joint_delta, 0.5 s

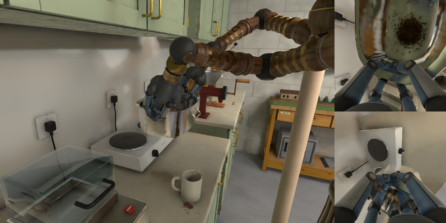R joints 61 108 -108 127 69 -41 -56, 666 -217 264, 44 26 -86, -66 74 -12, 3, tips 0 -11 177, 12 -2 178, -1 12 178, -12 2 178. L joints -68 76 89 127 -49 -96 -7, 666 102 263, 45 -25 -86, -66 -74 -13, 3, tips 0 13 178, 11 3 177, -2 -9 177, -12 -2 178. Torso joints 477. Camera 329 789 516, 36 -88 -30, -92 -39 2

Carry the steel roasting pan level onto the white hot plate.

R382459477342541507447497t500521486i469515476m504468475r530486477 L626496497346528535512497t498477484i477484483m505529478r533517474
